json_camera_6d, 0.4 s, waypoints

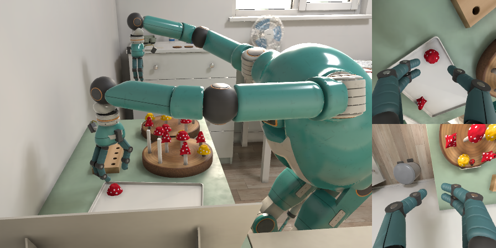R -206 -211 1418, 2 93 37, -3 37 -93, 28, tips 0 -23 146, 12 22 146, -12 22 146. L -202 131 904, 3 93 38, 62 -31 72, 54, tips 0 36 146, 12 -35 147, -12 -35 146. Base. Camera 528, -1 -93 -37
{"right": {"position": [-0.206, -0.211, 1.418], "rotation": [0.999, -0.010, -0.035, -0.029, 0.369, -0.929], "gripper": 0.028, "thumb": [0.000, -0.023, 0.146], "index": [0.012, 0.022, 0.146], "middle": [-0.012, 0.022, 0.146]}, "left": {"position": [-0.202, 0.131, 0.904], "rotation": [-0.784, -0.214, 0.583, 0.620, -0.313, 0.720], "gripper": 0.054, "thumb": [0.000, 0.036, 0.146], "index": [0.012, -0.035, 0.147], "middle": [-0.012, -0.035, 0.146]}, "base": [0.000, 0.000, 0.000]}

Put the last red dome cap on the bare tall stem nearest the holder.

{"right": {"position": [-0.205, -0.211, 1.418], "rotation": [0.999, -0.010, -0.035, -0.029, 0.369, -0.929], "gripper": 0.028, "thumb": [0.000, -0.024, 0.146], "index": [0.012, 0.022, 0.146], "middle": [-0.012, 0.023, 0.147]}, "left": {"position": [-0.208, 0.142, 0.904], "rotation": [-0.787, -0.211, 0.580, 0.617, -0.305, 0.726], "gripper": 0.055, "thumb": [0.000, 0.036, 0.146], "index": [0.012, -0.036, 0.147], "middle": [-0.012, -0.036, 0.146]}, "base": [0.000, 0.000, 0.000]}
